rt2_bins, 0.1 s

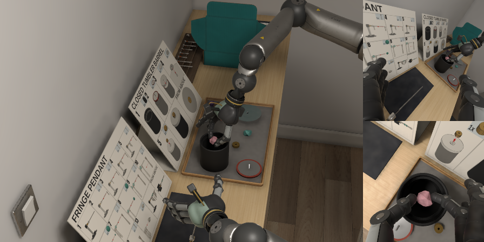R 586 -5 116, 34 25 -91, 66 -75 4, 25, tips 0 -21 144, 23 79 145, 0 21 146, -23 79 145. L 547 360 243, 55 -75 -36, -70 -65 30, 126, tips 0 76 145, 23 -74 147, 0 -74 147, -23 -74 147. Base. Camera 273 1233 1249, 25 -73 -64, -95 -30 -3

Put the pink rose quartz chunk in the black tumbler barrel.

0 128 125 136 134 131 105 198 128 126 128 128 128 128 128 130 129 128 128 128 128 128 128 128 128 128 0 128 128 128 128 128 128 128 128 128 128 128 128 128 128 128
